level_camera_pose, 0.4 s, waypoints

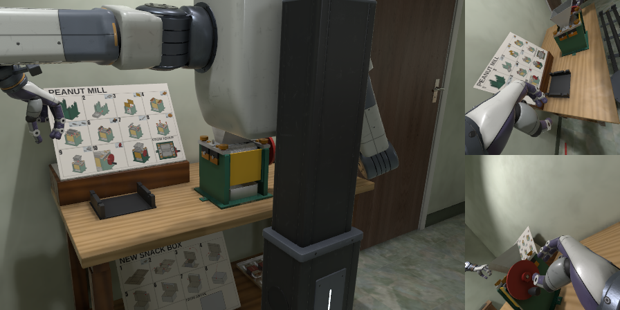R 215 316 1289, -86 -2 -52, -49 -27 83, 34, tips 15 22 124, 24 71 125, 6 71 125, -10 41 64, -22 40 58. L -448 215 894, 0 100 0, -38 0 -92, 33, tips 15 -23 124, 24 -71 126, 6 -71 125, -10 -40 66, -21 -39 60. Base. Camera 1261, 0 28 96, 100 -1 0
R554579572414498448451473583034t500500500i500500500m500500500r500500500l500500500 L388554473500600500462500408033t500500500i500500500m500500500r500500500l500500500 B500500500

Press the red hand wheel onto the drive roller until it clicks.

R563573578414498448451473583034r500500502l501500501 Li500499499
